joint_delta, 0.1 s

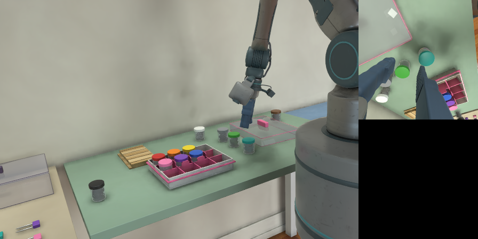R joints 14 37 119 33 26 -82, 503 -54 102, 8 22 -97, -63 77 12, 53. Torso joints 207. Base. Camera -383 721 482, 84 -47 -28, -51 -85 -10

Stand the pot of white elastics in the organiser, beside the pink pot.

R460537414412539630500 B500500500
